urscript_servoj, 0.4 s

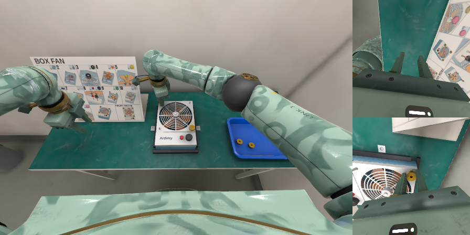R joints 80 -8 -82 51 101 -104 -17, 541 64 90, 1 1 -100, 95 32 1, 23. L joints 53 72 -51 124 112 -112 -11, 389 342 141, -1 0 -100, 100 -7 0, 36. Torso joints 292. Base. Camera 154 -1 563, 53 -1 -85, -2 -100 0
servoj([1.4026, -0.1394, -1.4295, 0.8986, 1.7682, -1.8105, -0.3047]) # right
rq_move(201) # right
servoj([0.9173, 1.2595, -0.8982, 2.1563, 1.9629, -1.9525, -0.1873]) # left
rq_move(172) # left
set_torso([0.292])
set_base([0.000, 0.000, 0.0000])

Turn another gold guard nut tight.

servoj([1.4406, -0.1343, -1.5065, 0.8995, 1.8266, -1.7610, 0.6128]) # right
rq_move(255) # right
servoj([0.9193, 1.2597, -0.8983, 2.1580, 1.9650, -1.9548, -0.1845]) # left
set_base([0.000, 0.000, -0.0005])
